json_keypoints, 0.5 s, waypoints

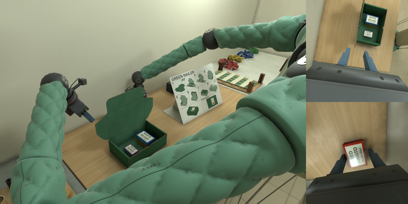R 903 -262 16, 0 0 -100, 98 -19 0, 67. L 782 241 267, -7 -47 -88, -98 21 -3, 40. Base. Camera 179 661 770, 47 -71 -53, -83 -56 2
{"right": {"points": [903.1, -261.6, 136.5, 860.3, -253.3, 16.5, 946.0, -270.0, 16.5]}, "left": {"points": [790.0, 297.7, 372.6, 752.0, 247.7, 266.0, 811.1, 235.1, 267.9]}, "base": [0.0, 0.0, 0.000]}

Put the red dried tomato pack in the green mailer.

{"right": {"points": [903.7, -262.0, 134.8, 863.4, -254.3, 14.9, 943.6, -269.9, 14.8]}, "left": {"points": [790.7, 297.7, 372.0, 752.5, 247.7, 265.5, 811.6, 235.1, 267.3]}}
